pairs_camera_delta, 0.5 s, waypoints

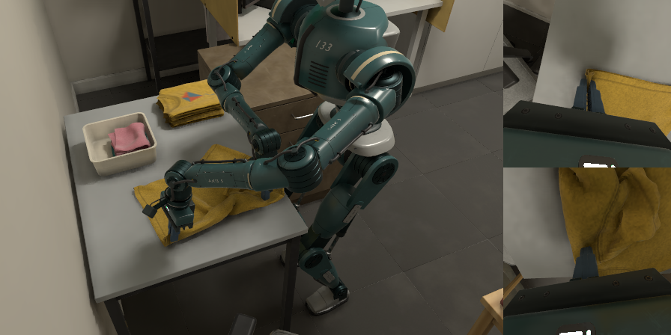R 41 83 1340, 0 73 68, -54 -57 61, 0. L -211 183 1210, -19 78 59, -50 -60 62, 4. Base. Camera 988, 0 -73 -68

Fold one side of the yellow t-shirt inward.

R: position x=+0 y=+3 z=+3 rotation rx=+0.1 ry=+0.1 rz=-0.1 | L: position x=-19 y=+0 z=+1 rotation rx=-1.1 ry=+1.9 rz=+4.2 grip=-1 | base forward=+0 left=+0 turn_left=+0.0
